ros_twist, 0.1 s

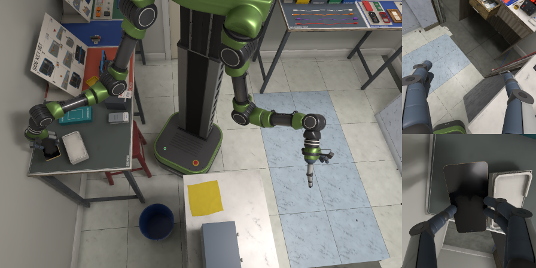R 642 -476 93, 0 0 -100, -81 59 0, 50, tips 0 -32 145, 12 35 146, -12 35 147. L 252 738 247, 20 61 -77, 97 -23 7, 126, tips 0 75 145, 12 -74 147, -12 -74 147. Base. Camera 856 377 1332, -44 -15 -89, -43 90 6

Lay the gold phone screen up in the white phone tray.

right_twist: {linear: {x: -0.101, y: 0.120, z: 0.000}, angular: {x: 0.01, y: 0.15, z: 0.00}}
right_gripper: {position: 0.035}
right_thumb: {thumb_x: 0.000, thumb_y: 0.000, thumb_z: 0.000}
right_index: {index_x: 0.000, index_y: 0.000, index_z: 0.000}
right_middle: {middle_x: 0.000, middle_y: 0.000, middle_z: 0.000}
left_twist: {linear: {x: 0.000, y: 0.000, z: 0.000}, angular: {x: 0.00, y: 0.00, z: 0.00}}
left_gripper: {position: 0.126}
left_thumb: {thumb_x: 0.000, thumb_y: 0.000, thumb_z: 0.000}
left_index: {index_x: 0.000, index_y: 0.000, index_z: 0.000}
left_middle: {middle_x: 0.000, middle_y: 0.000, middle_z: 0.000}
cmd_vel: {linear: {x: 0.000, y: 0.000}, angular: {z: 0.00}}
